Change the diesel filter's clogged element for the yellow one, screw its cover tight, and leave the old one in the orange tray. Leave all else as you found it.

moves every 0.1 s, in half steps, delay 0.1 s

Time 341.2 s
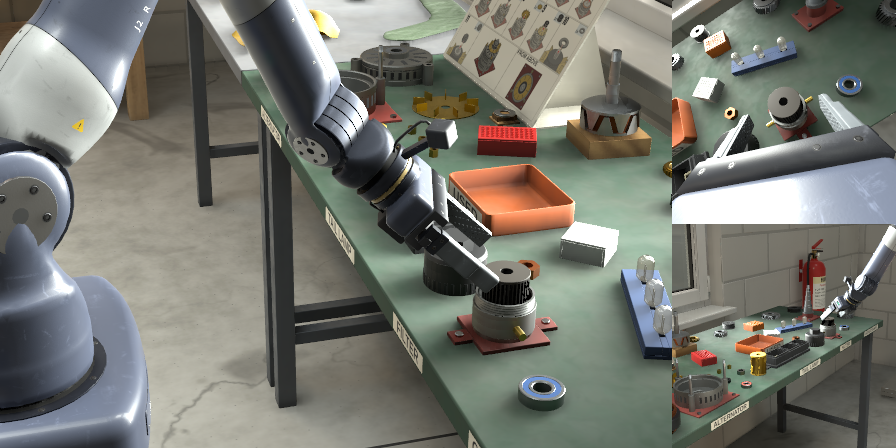C525 R540639521575566497496500400096e470521501

R533528498
R517514498
R506502497
hold
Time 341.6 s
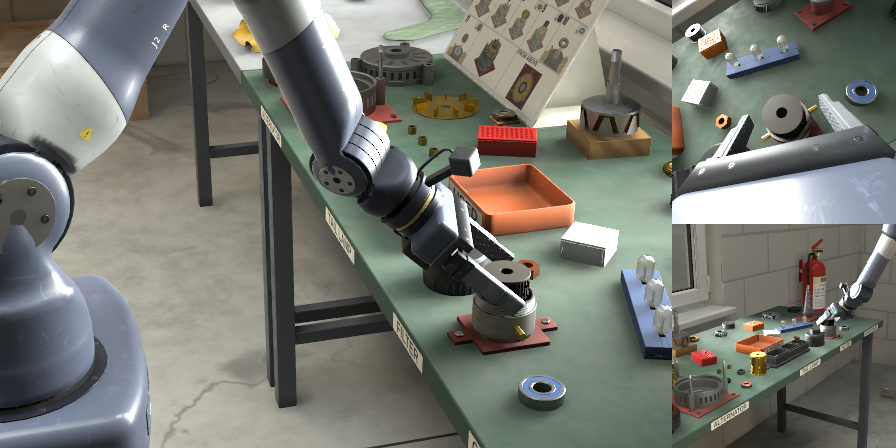C525 R545644520576565497497500400096e477527503

hold
R500500500500500500460
R501500503500500500460
R500500500500500500460
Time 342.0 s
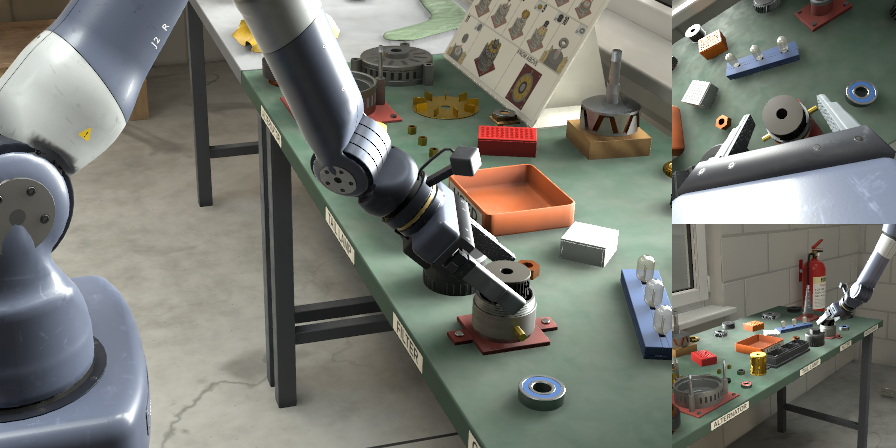C525 R546644521576565497497500400088e477527503

R498498499501500498461
hold
hold
hold
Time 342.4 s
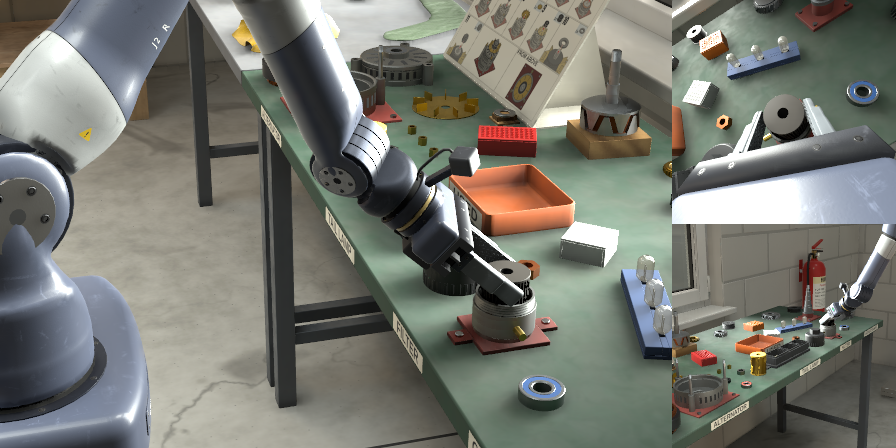C525 R546644521577564497497500400052e477528503

hold
R501480498
R501460498
R498444499500500500490
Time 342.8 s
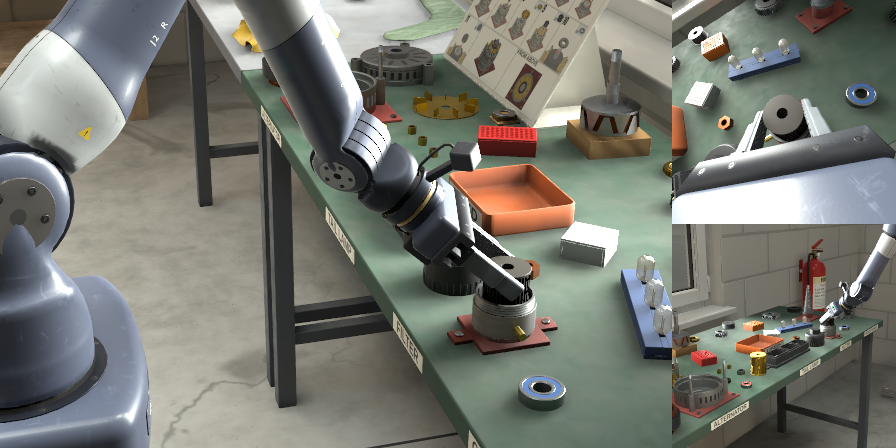C525 R546642521577564497497500400051e476527502

R499436502500498500500
R501434514
R506440535500496500500
R509462569500490500500
